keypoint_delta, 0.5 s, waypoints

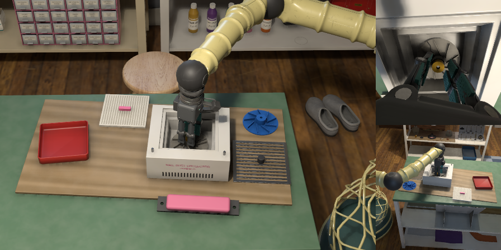R 26 1249 1220, -1 100 0, -37 0 -93, 38. Base. Camera 1332, 1 70 71, 100 -2 0

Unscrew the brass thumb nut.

R500501499537500458466499544
